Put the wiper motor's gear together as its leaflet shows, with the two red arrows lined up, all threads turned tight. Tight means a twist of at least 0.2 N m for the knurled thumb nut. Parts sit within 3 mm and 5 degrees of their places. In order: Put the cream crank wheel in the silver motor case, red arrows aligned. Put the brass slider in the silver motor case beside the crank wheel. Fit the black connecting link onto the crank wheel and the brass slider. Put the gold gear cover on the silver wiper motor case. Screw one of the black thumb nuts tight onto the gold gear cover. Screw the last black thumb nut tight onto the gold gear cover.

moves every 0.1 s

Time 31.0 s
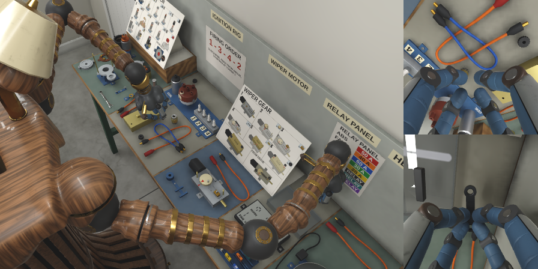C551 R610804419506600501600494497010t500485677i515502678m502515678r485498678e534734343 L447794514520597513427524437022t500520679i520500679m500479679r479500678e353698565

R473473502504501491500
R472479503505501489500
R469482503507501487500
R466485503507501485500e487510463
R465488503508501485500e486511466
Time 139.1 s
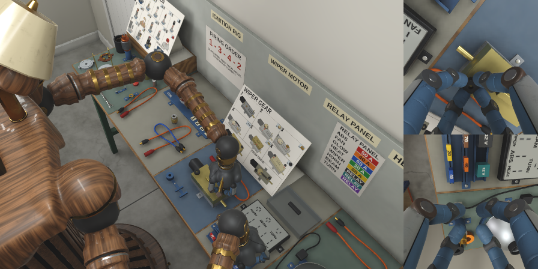C551 R535794351524597499596476483030t500475679i525500679m500525679r475500679e474731257 L518813429499600501412500452016t500518678i517497678m497482679r482501678e453718507

hold
L498498499500501500500i461507471m507541469
hold
L498498499500501500500
L498498499500508500500
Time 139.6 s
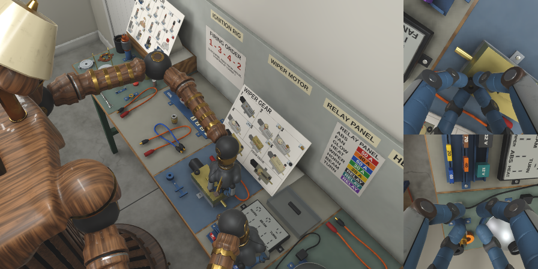C551 R535794351524597499596476483030t500475679i525500679m500525679r475500679e474731257 L518813429499600501410500456016t500518678i517497678m497482679r482501678e453718507

L498498499499515500500i461508471m508541469r538494471
L498498499499519500500
L498498499500519500500
L498498499500512500500
L498498499500505500500
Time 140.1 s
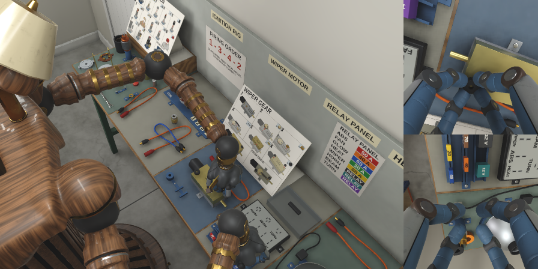C551 R535794351524597499596476483030t500475679i525500679m500525679r475500679e474731257 L518813429499600501402499483016t500518678i517497678m497482679r481501678e453718507

hold
Li461509471m510541469r538493471
L498498500499502500500
L498498500499508500500t499473482i461510470r538492471
L498498499500516500500
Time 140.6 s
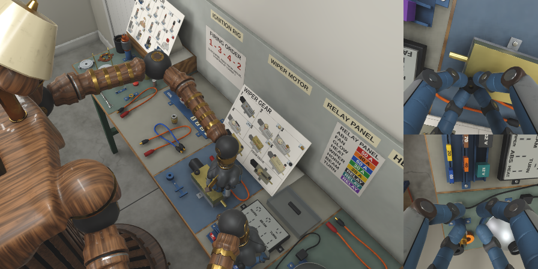C551 R535794351524597499596476483030t500475679i525500679m500525679r475500679e474731257 L518813429499600500401499488016t500518678i517498678m497482679r481501678e453718507

L498498499500520500500
L498498500500519500500
L498498500500513500500
Lt499472482i461512470m512541469r538490471
hold
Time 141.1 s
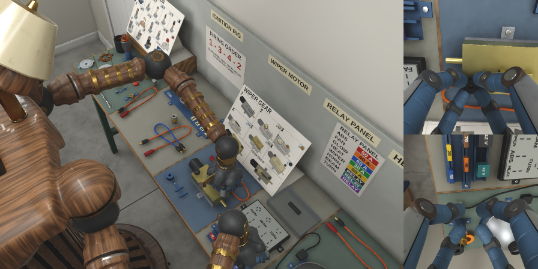C551 R535794351524597499596476483030t500475679i525500679m500525679r475500679e474731257 L518813429499600501401499513017t500518678i517497678m497482679r481502678e453717507

hold
L498498500500498500500t499484491i476505485m505526485r523496486
L498498500500495500500t500498499i497501499m501503499r503499499
L498498500500496500500t500501500i501500500m500499500r499500500
Lt500501499m500499499
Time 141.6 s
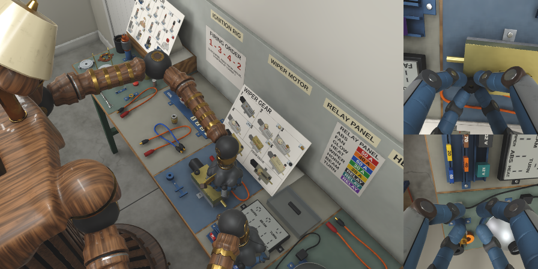C551 R535794351524597499596476483030t500475679i525500679m500525679r475500679e474731257 L518813429499600501400499506020t500520679i519497679m496480680r479502679e453717507

Lt500501499i501500499m501499499r499500499
Lt500502499i502500499m501499499r499500499
Lt500507500i508502499m502492499r493499499
Li508503500m503491499r493499500
Lt500504501m503494500r496499501
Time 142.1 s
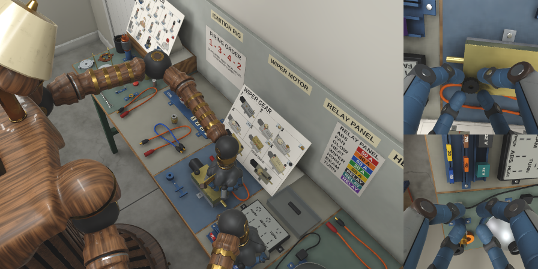C551 R535794351524597499596476483030t500475679i525500679m500525679r475500679e475731257 L517813429499600500400499507035t500527678i526499678m499472678r473501678e453717507

Lm502498501r499499501
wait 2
L498490500m500501500
L498481500500500499500t500503500i503500500m500498500r497500500
L494476501499500495500t500509500i508500500m500492500r491500500
L489473502499500491500t500514500i513500500m500486500r486500500e488487520
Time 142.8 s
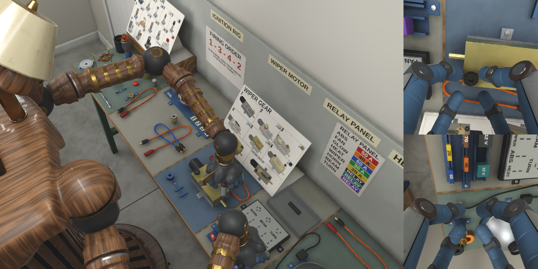C551 R535794351524597499596476483030t500475679i525500679m500525679r475500679e475731257 L517806429503600500400503506043t500532679i531500678m500469679r469500679e452713510

L483468503498500485500t500516500i517500500m500483500r483500500
L478465503497500479500t500517500i518500500m500482500r482500500
L474463504497500476500t500513500i514500500m500486500r486500500
L472462504496500474500t500507500e469484535
L476468502496501478500e474493527
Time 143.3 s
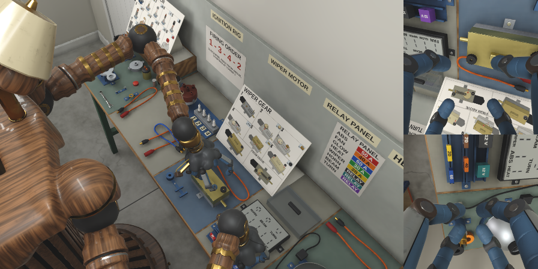C551 R535794351524597499596476483030t500475679i525500679m500525679r475500679e474731257 L507787431542591495409542505088t500554679i553500678m500447679r447500679e438702529

L483478501498501485500e484501517
L492488501499500492500e492502509
hold
hold
hold
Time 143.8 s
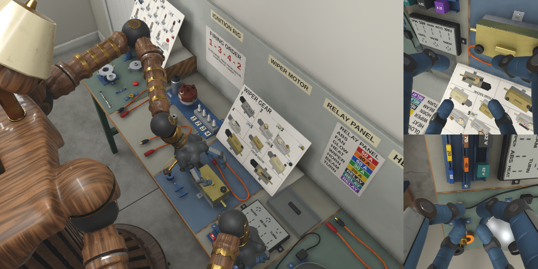C551 R535794351524597499596476483030t500475679i525500679m500525679r475500679e474731257 L503780431555583492417555504090t500555679i554500678m500445679r445500679e433702534

hold
hold
hold
L498499501
hold
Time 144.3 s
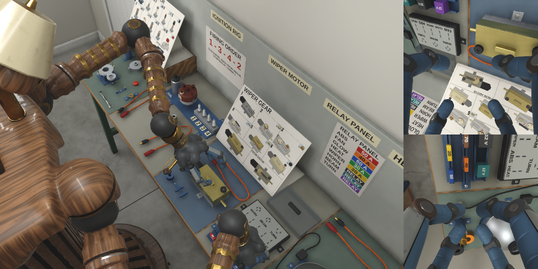C551 R535794351524597499596476483030t500475679i525500679m500525679r475500679e474731257 L503780431554584492416555504090t500555679i554500678m500445679r445500679e433702534

L498499500
hold
hold
hold
hold
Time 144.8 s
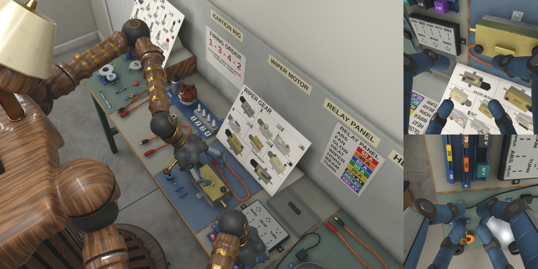C551 R535794351524597499596476483030t500475679i525500679m500525679r475500679e474731257 L503780431554584492416555504090t500555679i554500678m500445679r445500679e433702534

done
